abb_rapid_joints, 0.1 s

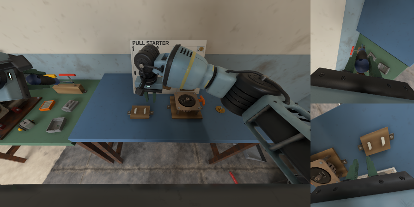R joints 113 5 -81 74 -101 97 -104, 547 21 96, 3 -2 -100, 12 99 -2, 24. L joints 143 85 -96 136 61 -76 154, 488 382 256, 75 11 -65, -64 -12 -76, 33. Torso joints 375. Base. Head 0 50. Camera 203 0 473, 64 0 -76, 0 -100 0
T_ROB_R: MoveAbsJ [113.0,4.6,-81.0,74.4,-100.6,96.8,-104.2], vmax, fine, tool0;
T_ROB_R: g_MoveTo 23.7;
T_ROB_L: MoveAbsJ [142.7,84.6,-95.5,136.3,60.9,-76.3,154.1], vmax, fine, tool0;
T_ROB_L: g_MoveTo 33.0;
Set_torso [375.4];
Set_base [0.0,0.0,0.0];
Set_head [-0.1,49.9];

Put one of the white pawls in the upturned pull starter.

T_ROB_R: MoveAbsJ [110.8,0.2,-82.7,69.7,-101.3,94.1,-110.3], vmax, fine, tool0;
T_ROB_L: MoveAbsJ [142.7,84.6,-95.5,136.4,60.8,-76.2,154.1], vmax, fine, tool0;
T_ROB_L: g_MoveTo 23.9;
Set_base [0.0,-0.1,0.0];
